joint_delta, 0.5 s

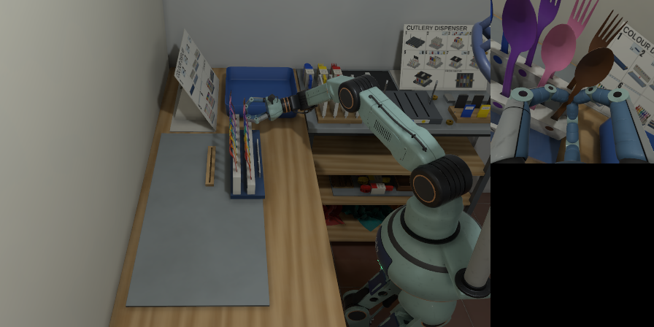R joints 63 71 57 97 70 -38, 521 -558 972, 97 12 -23, 12 -99 -1, 7, tips 0 -14 132, 9 5 131, -9 6 131. Torso joints 303. Base. Camera 523 910 1973, -1 -76 -65, -100 -1 2

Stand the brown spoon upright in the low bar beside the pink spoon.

R499504499502499497493t500506496i500496499m500496499 B500500500
